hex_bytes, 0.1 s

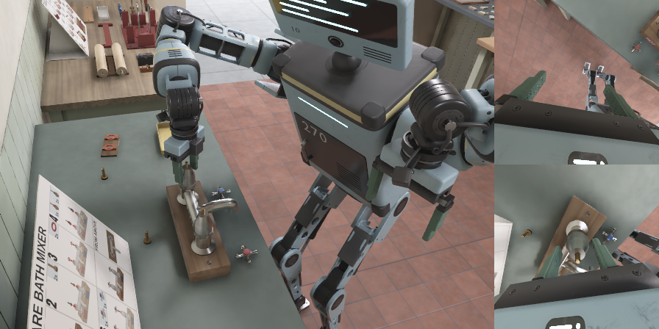R -121 711 866, 1 100 0, 48 0 88, 58. L 295 508 531, 0 100 0, -62 0 79, 110. Base. Camera 850, 3 62 79, 100 -5 0

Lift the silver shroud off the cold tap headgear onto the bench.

7FD7FB848800800800794800800800800800800000800800800
